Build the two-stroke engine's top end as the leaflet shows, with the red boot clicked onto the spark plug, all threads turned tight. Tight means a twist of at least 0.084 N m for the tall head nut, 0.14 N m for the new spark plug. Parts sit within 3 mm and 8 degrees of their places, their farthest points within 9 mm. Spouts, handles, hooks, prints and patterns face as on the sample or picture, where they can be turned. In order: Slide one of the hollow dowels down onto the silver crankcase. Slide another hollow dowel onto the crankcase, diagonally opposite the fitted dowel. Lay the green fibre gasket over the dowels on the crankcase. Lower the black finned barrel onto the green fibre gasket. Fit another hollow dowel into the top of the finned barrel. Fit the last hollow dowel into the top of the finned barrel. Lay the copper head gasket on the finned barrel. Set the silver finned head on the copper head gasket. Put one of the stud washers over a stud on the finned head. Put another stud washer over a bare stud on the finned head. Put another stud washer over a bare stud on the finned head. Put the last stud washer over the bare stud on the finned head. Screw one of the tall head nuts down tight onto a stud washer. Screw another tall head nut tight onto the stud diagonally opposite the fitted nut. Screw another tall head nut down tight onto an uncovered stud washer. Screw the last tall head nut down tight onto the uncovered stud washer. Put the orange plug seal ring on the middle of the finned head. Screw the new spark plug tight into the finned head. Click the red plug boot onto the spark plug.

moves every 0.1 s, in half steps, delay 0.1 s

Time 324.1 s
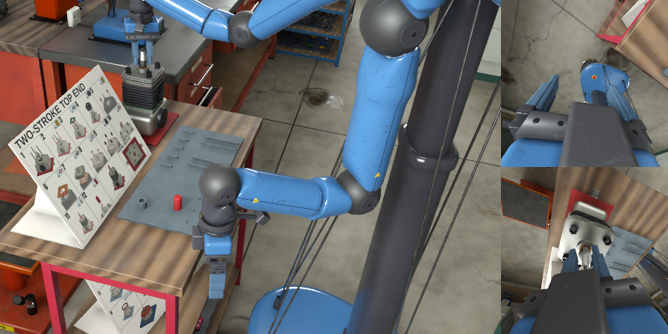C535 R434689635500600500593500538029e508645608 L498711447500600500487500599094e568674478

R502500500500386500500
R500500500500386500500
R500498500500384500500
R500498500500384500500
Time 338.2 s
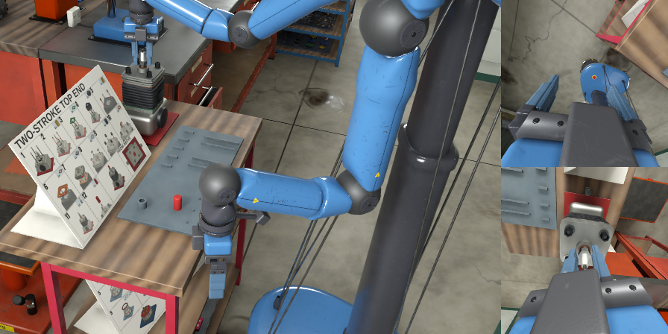C535 R435689635500600500402500482029e508645608 L498711447500600500487500599094e568674478

R500500500500478500500
hold
hold
hold
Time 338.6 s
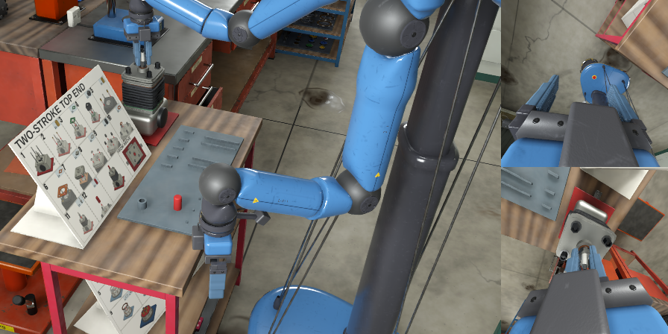C535 R435689635500600500407500463020e508645608 L498711447500600500487500599094e568674478

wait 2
R500498500500544500500
R500498500500588500500
R500498500500602500500
R500498500500604500500
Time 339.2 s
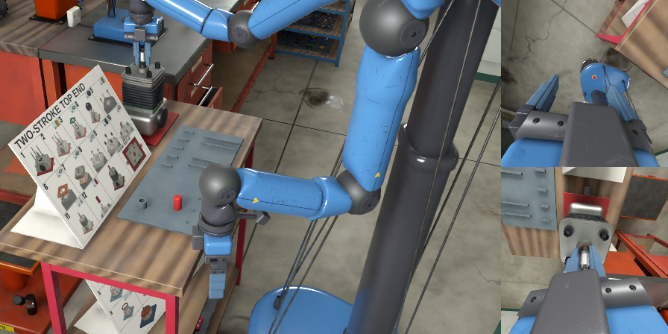C535 R435689635500600500400500505020e508645608 L498711447500600500487500599094e568674478

R500498500500606500500
R500498500500606500500
R500498500500606500500
R500498500500606500500
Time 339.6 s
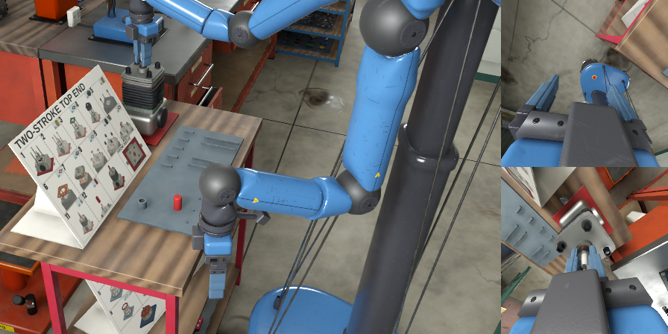C535 R435689635500600500434500575020e508645608 L498711447500600500487500599094e568674478

R500498500500606500500
R500498500500604498500
R500498500500604498500
R500498500500606500500
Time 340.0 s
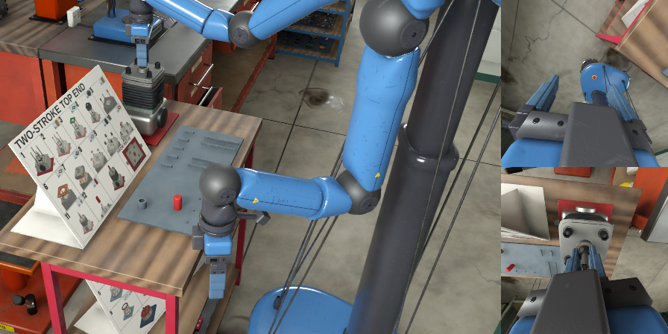C535 R435689635500600500508500600020e508645608 L498711447500600500487500599094e568674478

R500498500500606500500
R500498500500604500500
R500498500500604500500
R500498500500606498500
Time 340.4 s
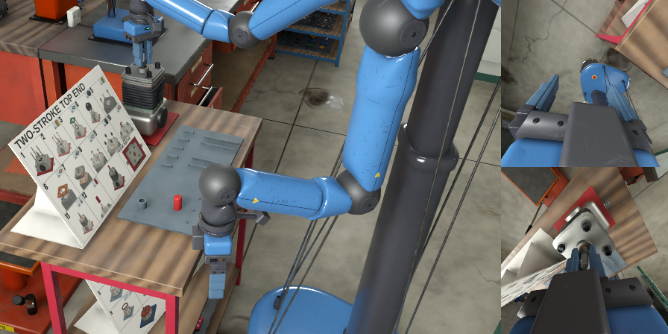C535 R435689635500600500577500564020e509645608 L498711447500600500487500599094e568674478

R500498500500606498500
R500498500500602500500
R500498500500590500500
R500498500500578500500
